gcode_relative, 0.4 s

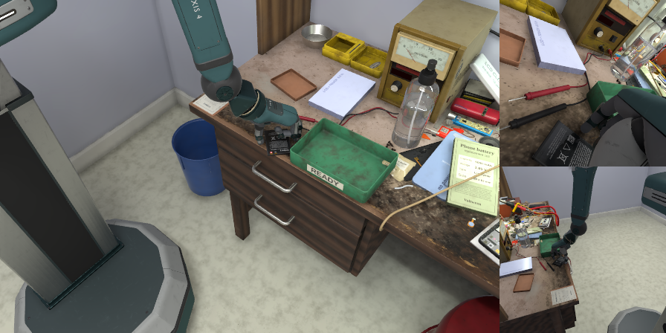R 369 459 14, -8 8 -99, 70 71 0, 44, tips 15 6 124, 15 87 125, 6 44 74. Camera 768 -56 685, -45 46 -76, 75 66 -5

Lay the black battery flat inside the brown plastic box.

G91 G1 X0.0 Y0.0 Z0.0 A0.0 B0.0 C0.0 S34.2
M100 (thumb) 0.9 5.8 -0.1
M100 (index) -0.1 -8.5 0.0
